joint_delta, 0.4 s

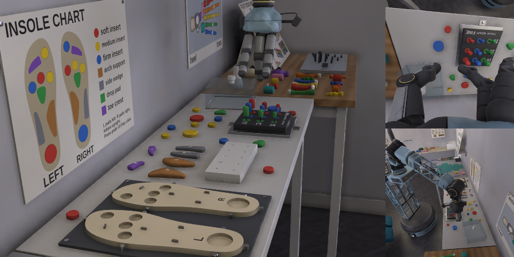R joints 36 63 28 60 -23 66 -122, 855 -318 922, -5 8 -100, -37 93 9, 39, tips 0 -33 176, 30 120 161, 0 30 178, -30 124 157. Torso joints 543. Base. Camera 154 814 1210, 61 -72 -32, -77 -64 -3

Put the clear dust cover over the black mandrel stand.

R474568490342491563463495t500502500i500504496m500497499r500500500 B500500500
